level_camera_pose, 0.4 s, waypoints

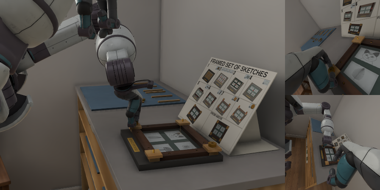R -95 44 681, 0 100 0, 38 0 93, 16, tips 24 32 133, 26 84 135, 8 55 93. L -31 386 1092, 0 100 2, -16 2 -99, 8, tips 25 -37 132, 26 -77 134, 9 -54 85. Base. Camera 427, 0 24 97, 100 0 0
R476511420500600500538500593016t500500500i500500500m500500500 L492596523500600502484502401008t500500500i500500500m500500500 B500500500

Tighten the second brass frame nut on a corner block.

R476511420500600500538500593015 L493596523501600501416502446000t500494498i501507497m500499496
